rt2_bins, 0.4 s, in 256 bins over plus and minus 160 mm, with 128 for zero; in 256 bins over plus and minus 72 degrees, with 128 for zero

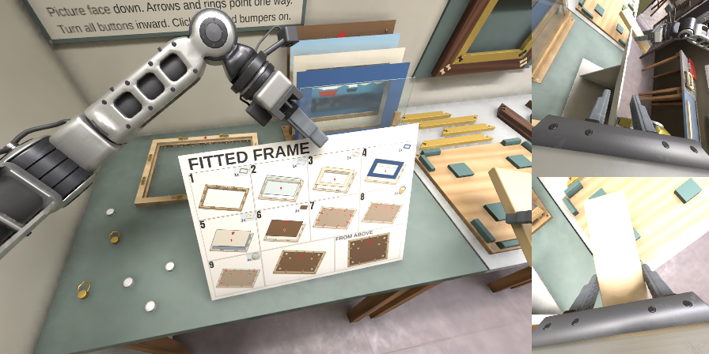R 392 -497 119, 45 -8 -89, -17 -99 0, 71. L 436 -46 268, -16 -75 -64, -83 -24 50, 36. Base. Head 5 50. Camera 117 7 533, 64 6 -77, 9 -100 0

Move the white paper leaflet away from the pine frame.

0 128 128 128 128 128 128 113 124 127 121 128 128 128 172 128 128 128 128 128
